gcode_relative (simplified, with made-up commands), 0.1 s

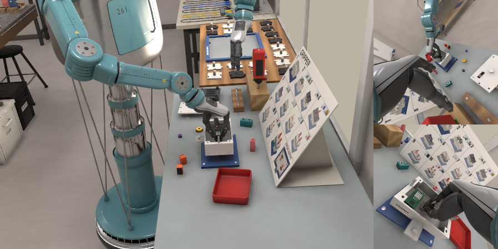R 534 -119 879, 3 0 -100, 84 55 2, 7, tips 15 31 124, 15 62 126, 7 45 65. L 462 147 1018, 0 0 -100, -34 94 0, 96, tips 15 12 123, 21 -106 124, 4 -106 125. Base. Camera 1156 -1082 1599, -53 68 -51, 82 57 -9

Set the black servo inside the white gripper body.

T1 G91 G1 X0.0 Y0.0 Z-0.7 A0.0 B0.0 C0.0 S0.0
T1 M100 (thumb) 0.0 -3.4 1.4
T1 M100 (index) -0.5 3.2 0.9
